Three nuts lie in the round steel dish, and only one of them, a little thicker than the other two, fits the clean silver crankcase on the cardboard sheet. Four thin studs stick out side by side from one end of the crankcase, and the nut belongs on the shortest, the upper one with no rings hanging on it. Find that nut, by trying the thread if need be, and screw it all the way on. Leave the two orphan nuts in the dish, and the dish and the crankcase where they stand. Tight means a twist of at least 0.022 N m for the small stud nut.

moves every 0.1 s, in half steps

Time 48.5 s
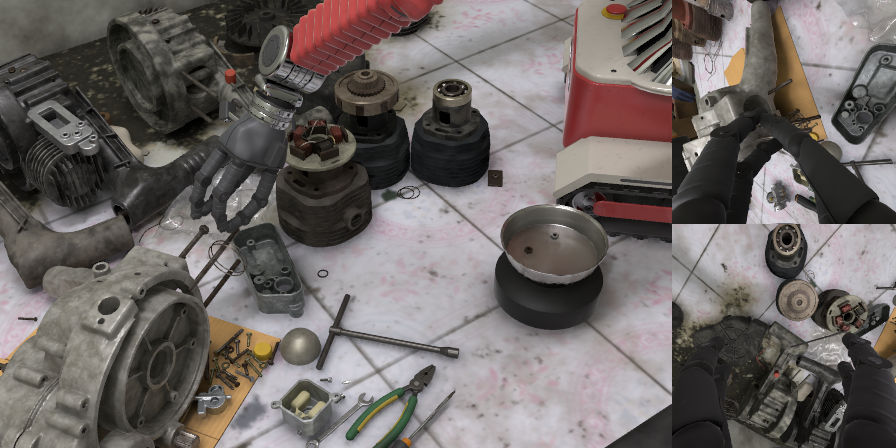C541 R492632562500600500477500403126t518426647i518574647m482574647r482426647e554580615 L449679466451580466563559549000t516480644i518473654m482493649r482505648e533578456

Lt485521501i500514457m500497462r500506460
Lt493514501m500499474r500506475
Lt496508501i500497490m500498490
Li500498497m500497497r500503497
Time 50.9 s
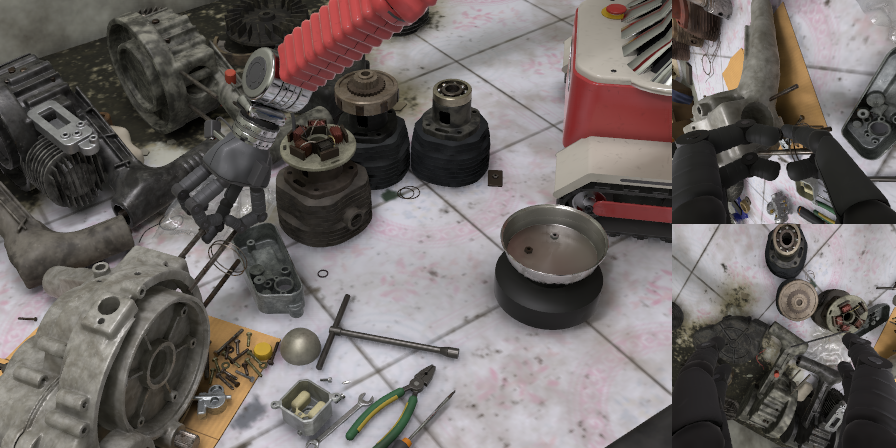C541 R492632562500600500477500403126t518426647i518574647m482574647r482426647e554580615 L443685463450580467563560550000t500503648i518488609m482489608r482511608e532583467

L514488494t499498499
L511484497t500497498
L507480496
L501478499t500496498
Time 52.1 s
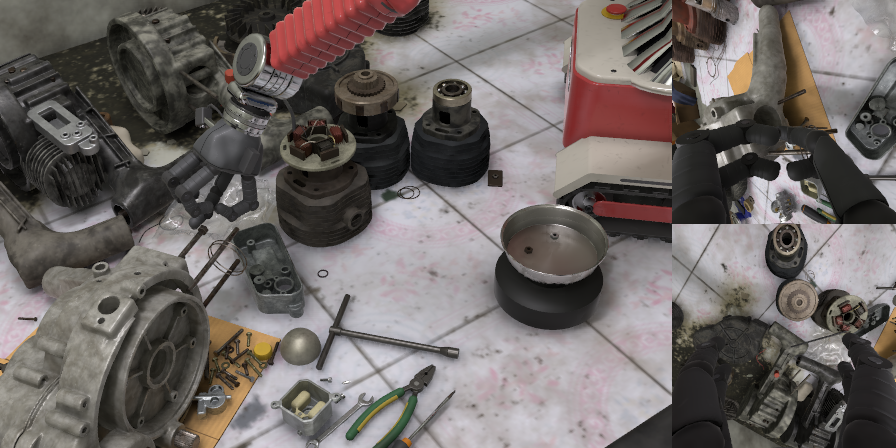C541 R492632562500600500477500403126t518426647i518574647m482574647r482426647e554580615 L440681464450580467563560550000t501495645i518488609m482489608r482511608e531581466

L500518500t501504502
L506516497t500505502
L513516493t499506503
L515508490t499506502
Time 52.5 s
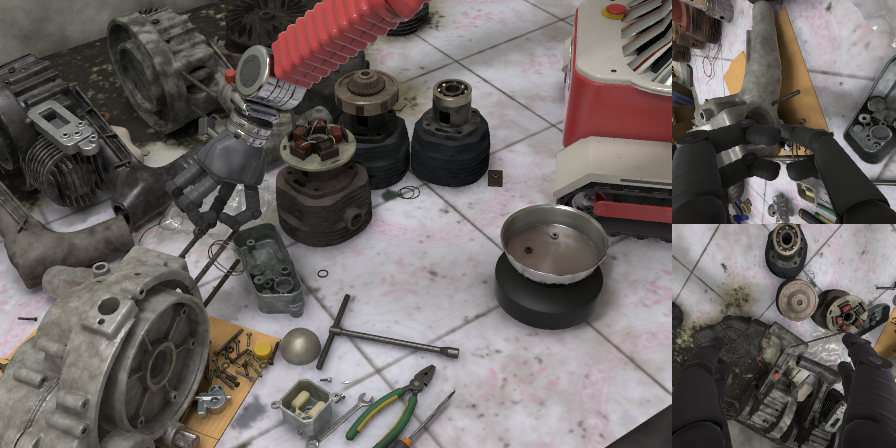C541 R492632562500600500477500403126t518426647i518574647m482574647r482426647e554580615 L441685464450580467563559550000t501500647i518488609m482489608r482511608e531583470

L518500490t498504502
L518492490
L515488493
L511482494t499499499
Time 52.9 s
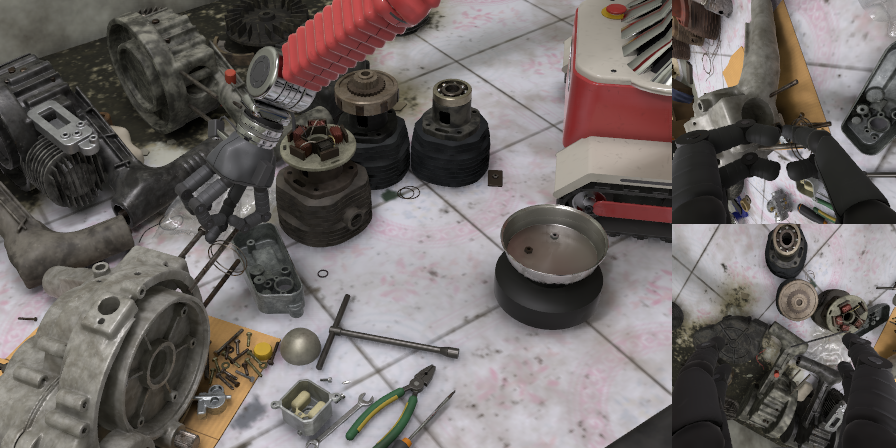C541 R492632562500600500477500403126t518426647i518574647m482574647r482426647e554580615 L444684462450580467563560550000t500503649i518488609m482489608r482511608e533582464

L506480497
L501478499
L496478501t500498499
L490482504
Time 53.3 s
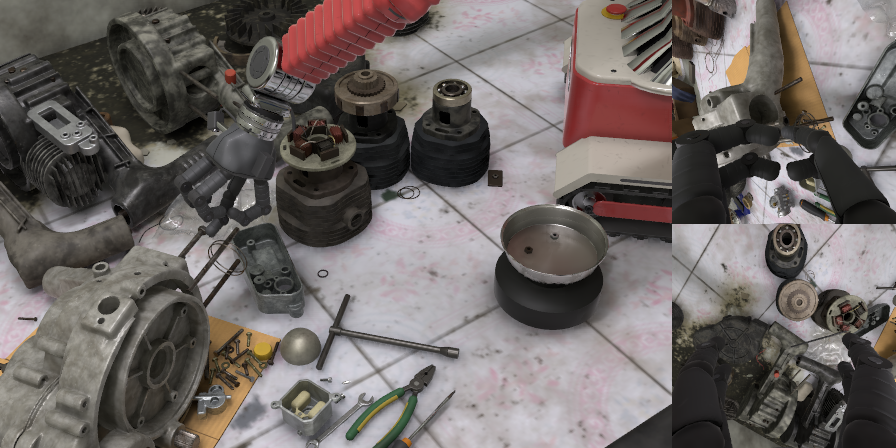C541 R492632562500600500477500403126t518426647i518574647m482574647r482426647e554580615 L445680461451580467563559550000t499504648i518488609m482489608r482511608e533579459

L487486507t501496499
L482490510
L478498512t501495498
L478504512
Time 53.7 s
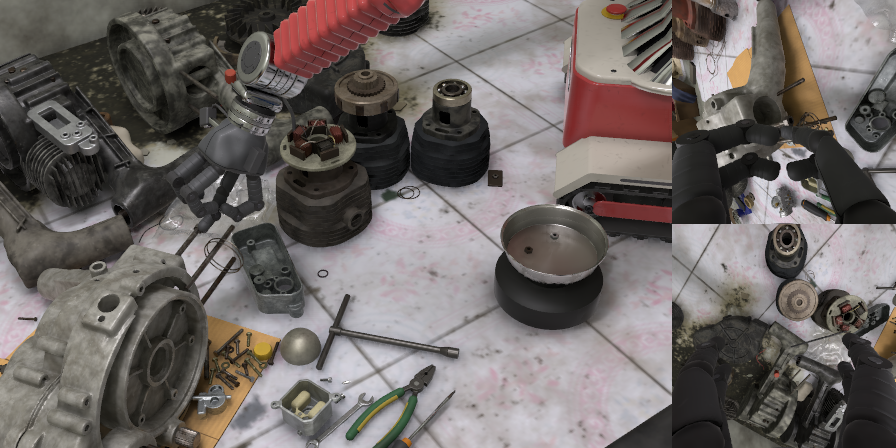C541 R492631562500600500477500403126t518426647i518574647m482574647r482426647e554580615 L442679463451580466563559550000t499502647i518488609m482489608r482511608e531579462

L482510510t502494497
L487516510t502496499
L496520507
L506522500t501505503
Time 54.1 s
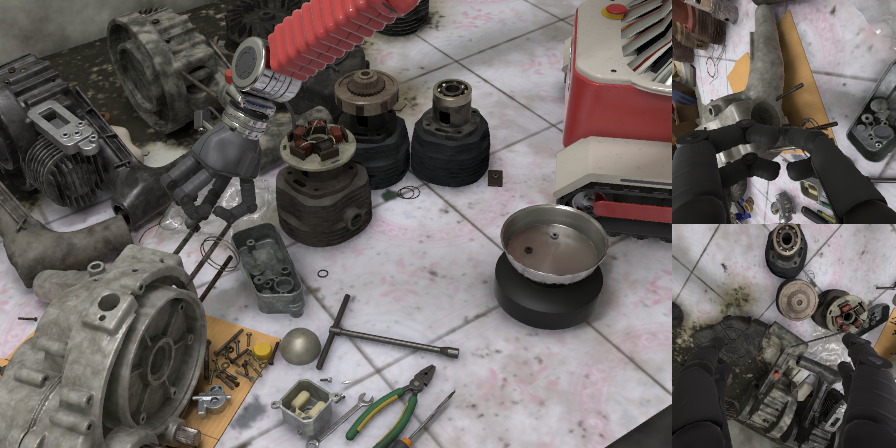C541 R492631562500600500477500403126t518426647i518574647m482574647r482426647e554580615 L440681464450580467563560550000t501488640i518488609m482489608r482511608e531582468

L511524494t500507504
L517522491t500509506
L521516487t500512508
L520510488t500520511
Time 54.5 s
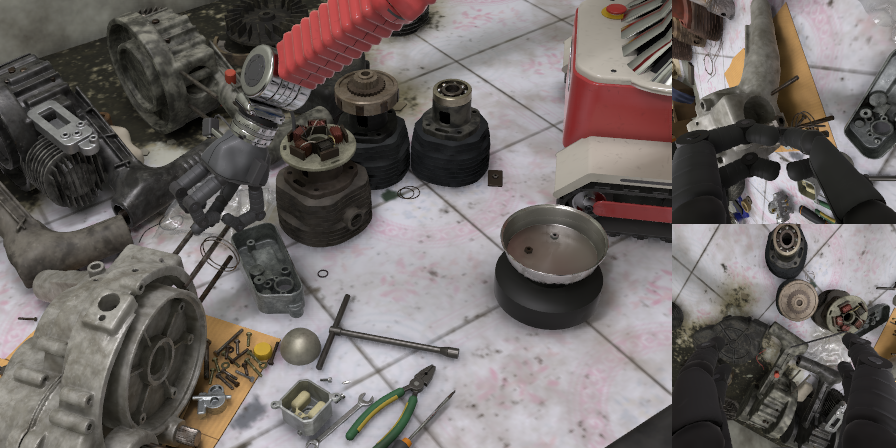C541 R492632562500600500477500403126t518426647i518574647m482574647r482426647e554580615 L443684462450580467563560550000t501491643i518488609m482489608r482511608e532582466

L515498493t500521510
L511482494t499509503
L507480496t499500500
L506484500t499496499
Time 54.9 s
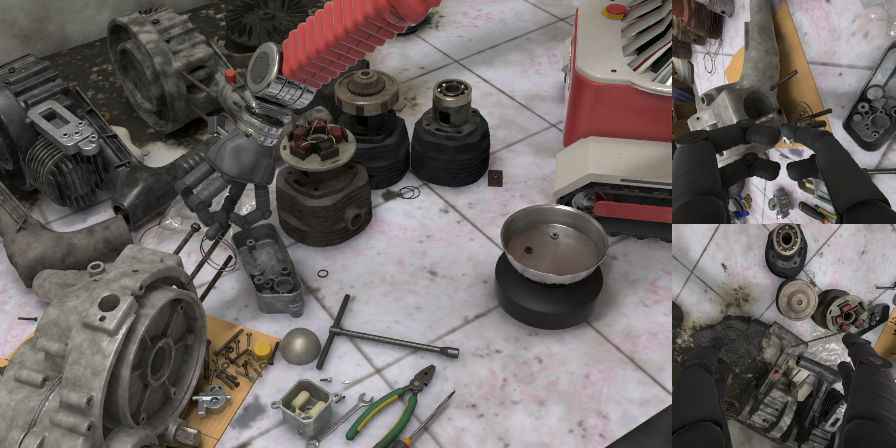C541 R492632562500600500477500403126t518426647i518574647m482574647r482426647e554580615 L445682461450580467563560550000t500503648i518488609m482489608r482511608e533581461

Lt500496499
Lt500498499
hold
hold
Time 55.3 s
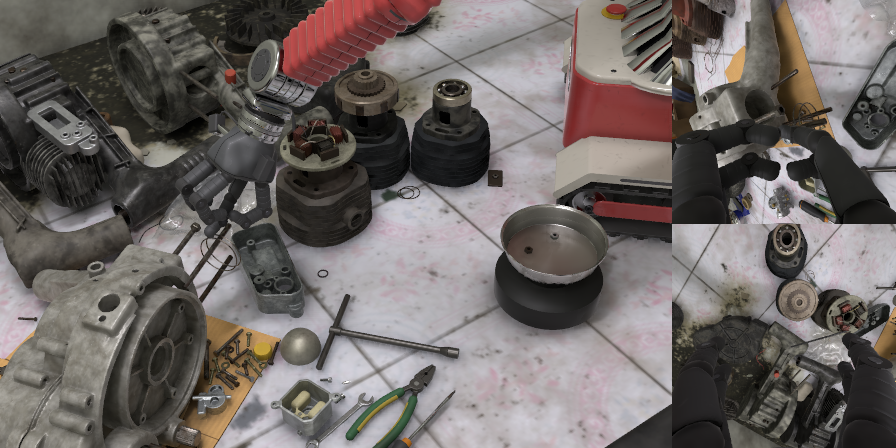C541 R492632562500600500477500403126t518426647i518574647m482574647r482426647e554580615 L445681461450580467563559550000t500500647i518488609m482489608r482511608e533580460

hold
hold
hold
hold
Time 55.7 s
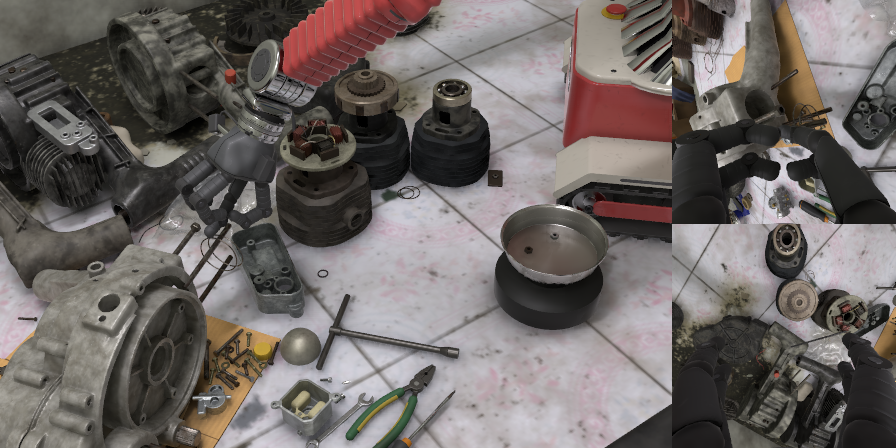C541 R492632562500600500477500403126t518426647i518574647m482574647r482426647e554580615 L445681461450580467563559550000t500500647i518488609m482489608r482511608e533580460

hold
hold
hold
hold
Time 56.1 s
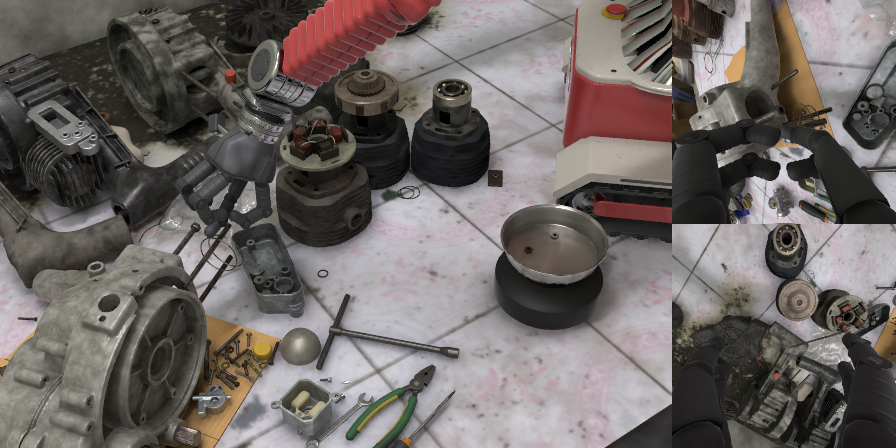C541 R492632562500600500477500403126t518426647i518574647m482574647r482426647e554580615 L445681461450580467563559550000t500500647i518488609m482489608r482511608e533580460

hold
hold
hold
hold
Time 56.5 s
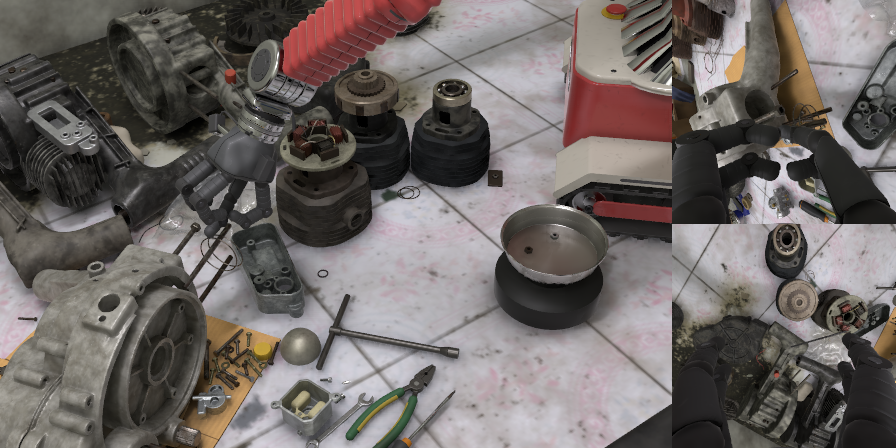C541 R492632562500600500477500403126t518426647i518574647m482574647r482426647e554580615 L445681461450580467563559550000t500500647i518488609m482489608r482511608e533580460

hold
hold
hold
hold
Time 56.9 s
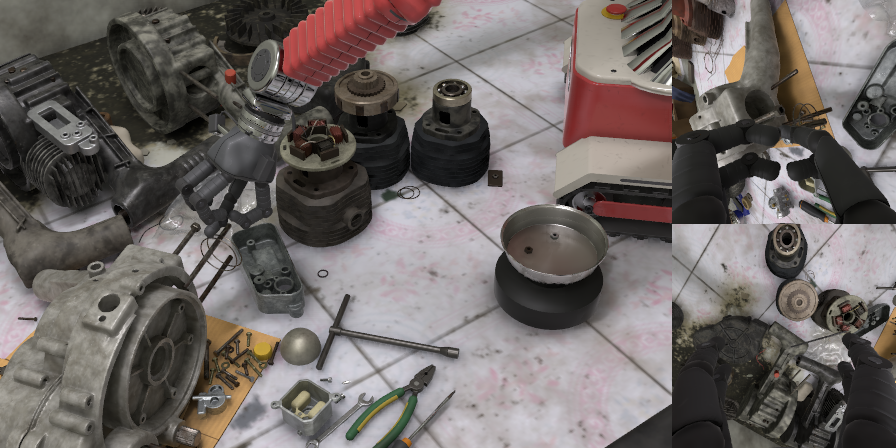C541 R492632562500600500477500403126t518426647i518574647m482574647r482426647e554580615 L445681461450580467563559550000t500500647i518488609m482489608r482511608e533580460

L500496500
L499494501
L494484506
L490476510
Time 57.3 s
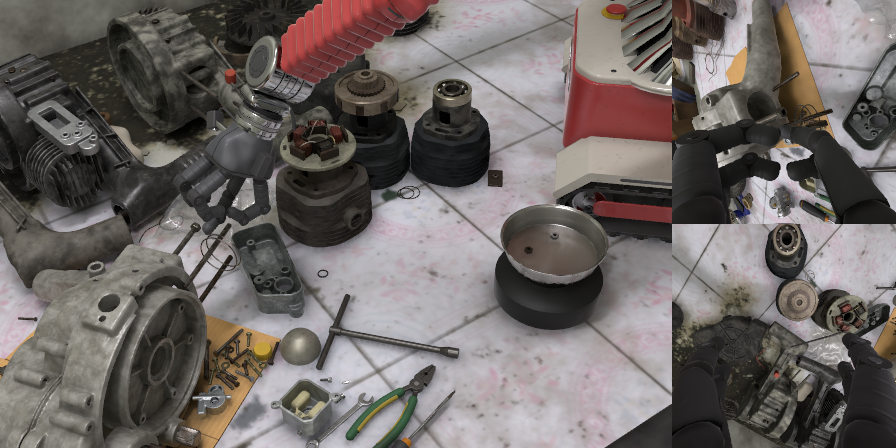C541 R492632562500600500477500403126t518426647i518574647m482574647r482426647e554580615 L444680462450580467563559550000t500500647i518488609m482489608r482511608e533579459

L483474512
L478480515
L472488515
L469496515
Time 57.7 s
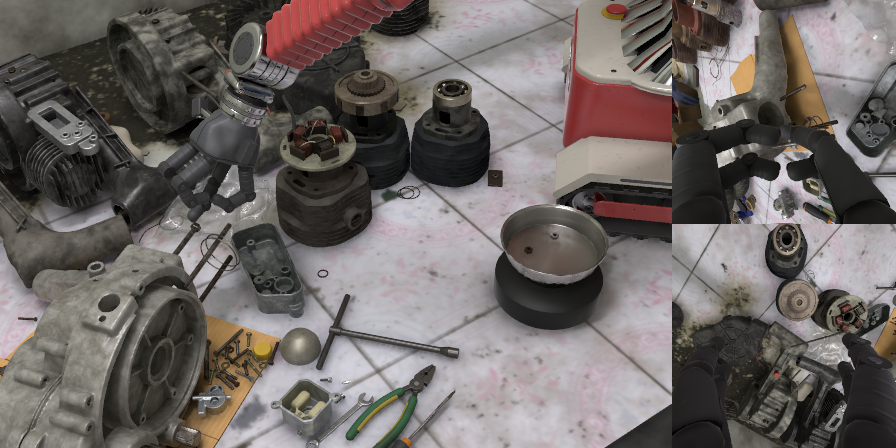C541 R492632562500600500477500403126t518426647i518574647m482574647r482426647e554580615 L439677465451580467563559550000t500500647i518488609m482489608r482511608e530578463

L473508510
L480514509
L490518504
L496514501
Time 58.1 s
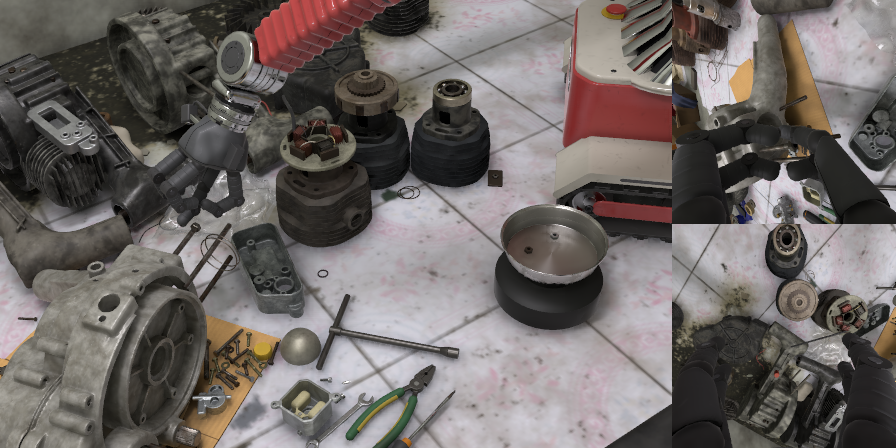C541 R492632562500600500477500403126t518426647i518574647m482574647r482426647e554580615 L435681467451580467563559550000t500500647i518488609m482489608r482511608e529583477

L503506500
L507502498
L508498494
L510498496
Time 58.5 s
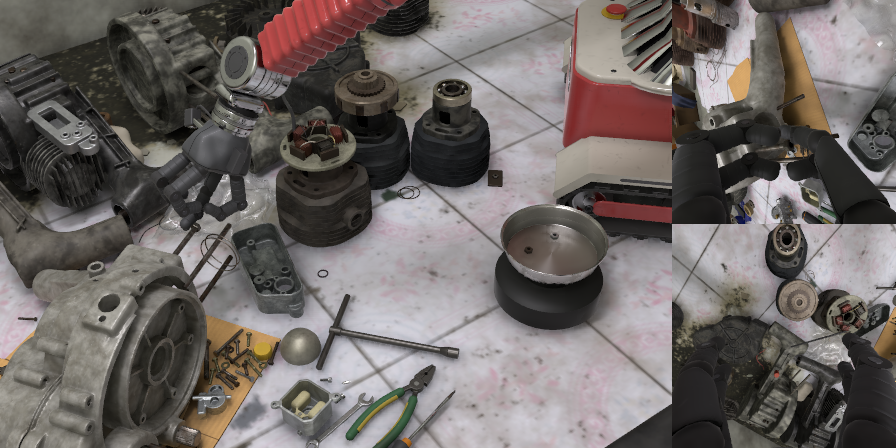C541 R492632562500600500477500403126t518426647i518574647m482574647r482426647e554580615 L436682466450580467563560550000t500500647i518488609m482489608r482511608e529584478

L510496493
L510496496
L510496493
L513498493
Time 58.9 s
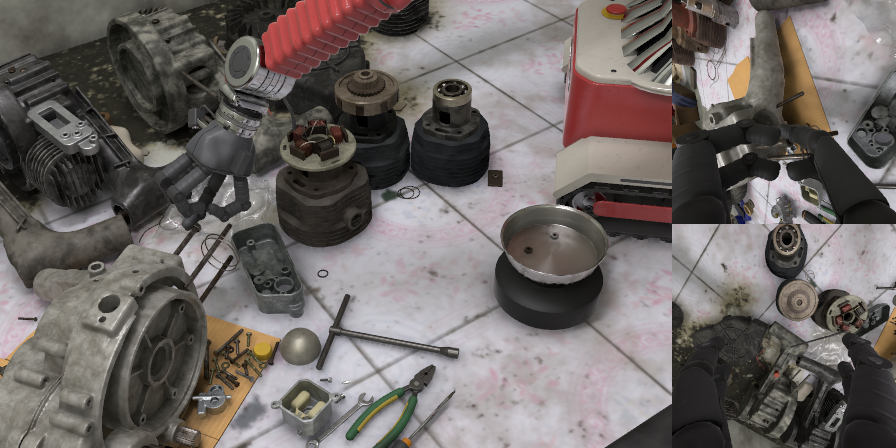C541 R492632562500600500477500403126t518426647i518574647m482574647r482426647e554580615 L437682466450580467563560550000t502498647i518488609m482489608r482511608e530583473

L514498491t498502500
L513498490
L511498491t497503500
L510498490
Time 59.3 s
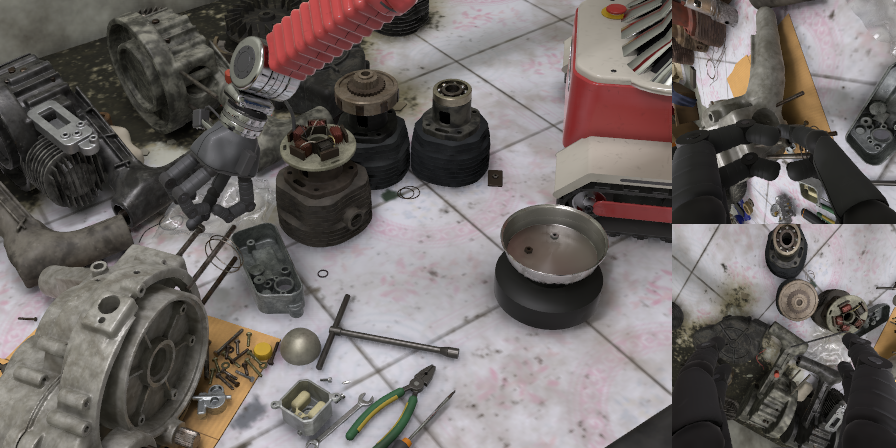C541 R492632562500600500477500403126t518426647i518574647m482574647r482426647e554580615 L439681465450580467563560550000t502498646i518488609m482489608r482511608e530582469

L508498491
Lt496504500
Lt496502500
Lt496504501
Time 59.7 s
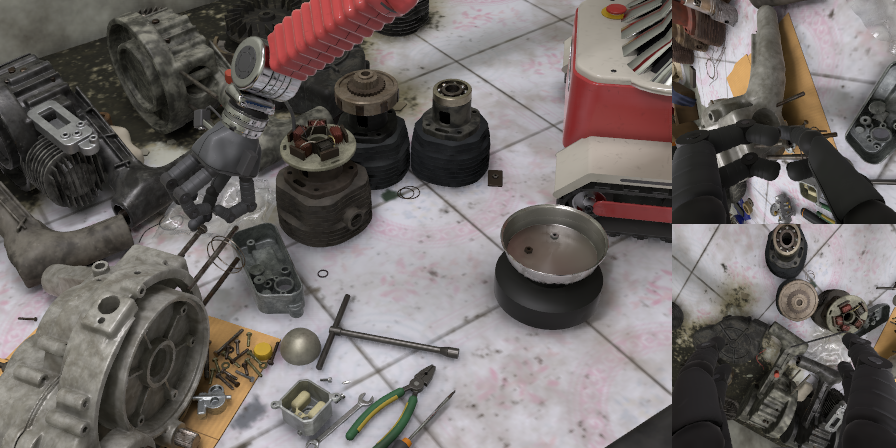C541 R492632562500600500477500403126t518426647i518574647m482574647r482426647e554580615 L439681465450580467563559550000t500498646i518488609m482489608r482511608e531582468

Lt497506501
hold
Lt498502499
Lt498504500
Lt498507501
L501498496t499507501
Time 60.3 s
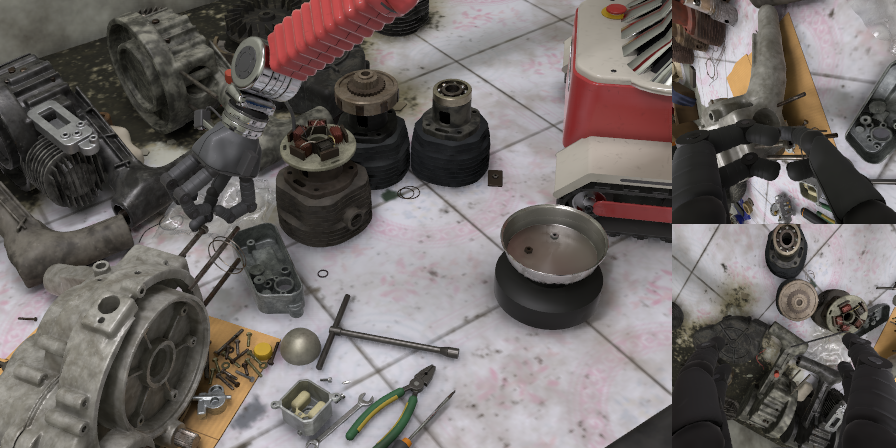C541 R492632562500600500477500403126t518426647i518574647m482574647r482426647e554580615 L439681465450580467563559550000t500499645i518488609m482489608r482511608e531582468

L499500499t499504501
L503508500t499505501
L507514498t499505501
L511514494
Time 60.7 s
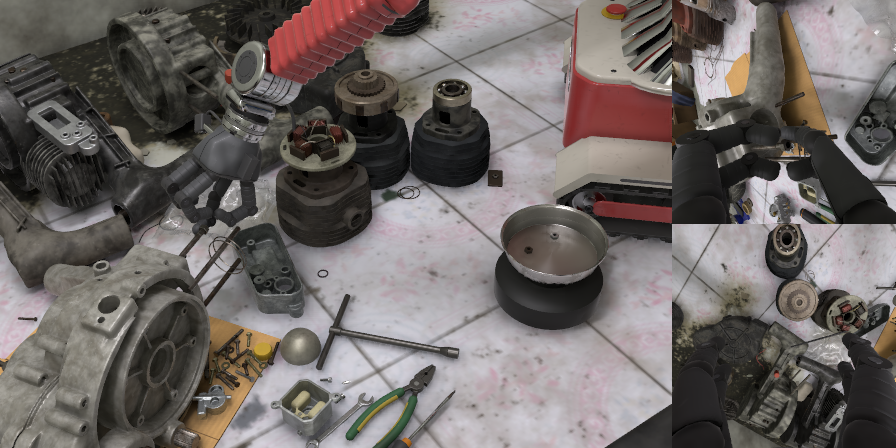C541 R492632562500600500477500403126t518426647i518574647m482574647r482426647e554580615 L440684464450580467563559550000t499504646i518488609m482489608r482511608e531583471

L515508493t499506501
L515500493t500497500
L517494491t501494500
L517488491t501493499
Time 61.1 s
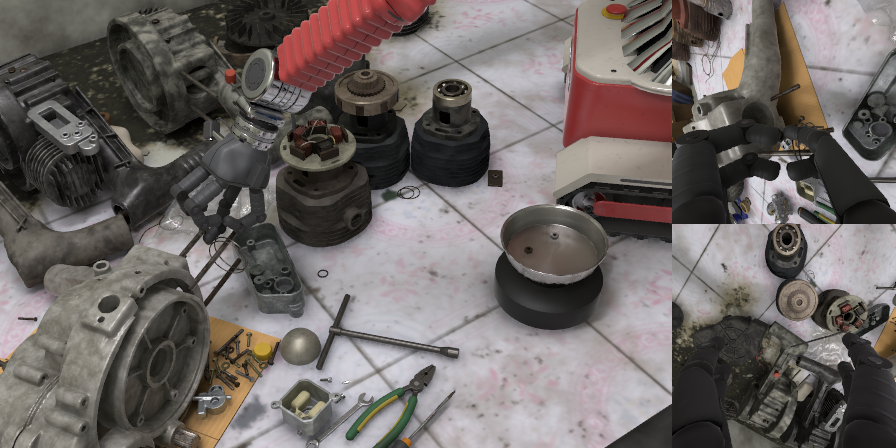C541 R492632562500600500477500403126t518426647i518574647m482574647r482426647e554580615 L442685463450580467563560550002t499507648i518488609m482489608r482511608e532583467

L514482494t501496499
L508478497t500497499
L503476500t500496499
L496474501
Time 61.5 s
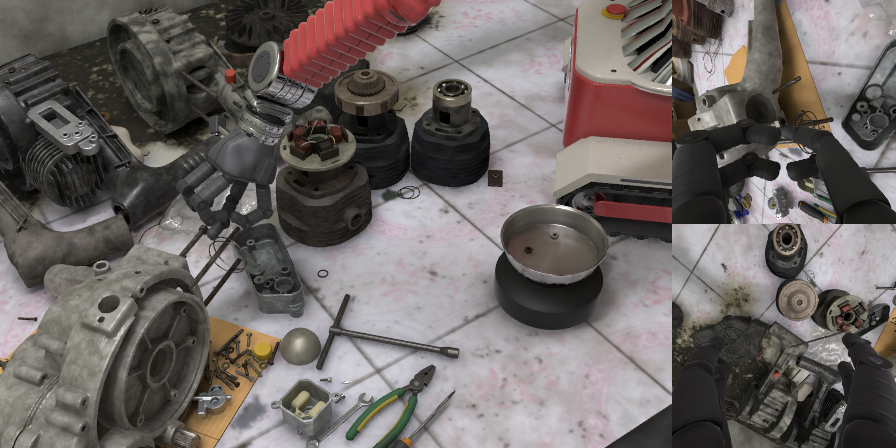C541 R492632562500600500477500403126t518426647i518574647m482574647r482426647e554580615 L445682462451580467563559550000t500503648i518488609m482489608r482511608e533580460

L489478506t501495499
L483482509t501495499
L480492512t501496499
L479500510
